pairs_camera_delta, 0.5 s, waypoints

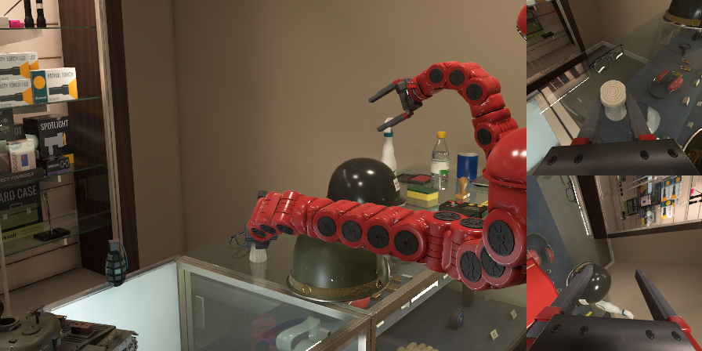R 325 -176 1823, -61 37 70, -20 -93 31, 80. L -15 181 1705, -8 36 93, 99 -4 11, 34. Camera 1577, -2 -97 -23

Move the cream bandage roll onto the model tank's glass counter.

R: position x=+0 y=+0 z=+0 | L: position x=+1 y=-33 z=-6 grip=-3
